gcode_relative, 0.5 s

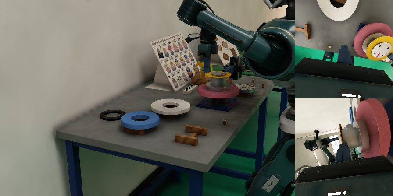R 340 -196 154, 26 96 -2, 0 -2 -100, 0. L 355 21 211, 0 0 -100, 0 -100 0, 0. Base. Camera -205 1558 620, 47 -83 -31, -88 -48 -3

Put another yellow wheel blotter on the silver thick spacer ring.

T1 G91 G1 X0.0 Y0.0 Z-5.0 A0.9 B-0.4 C0.0 S0.0
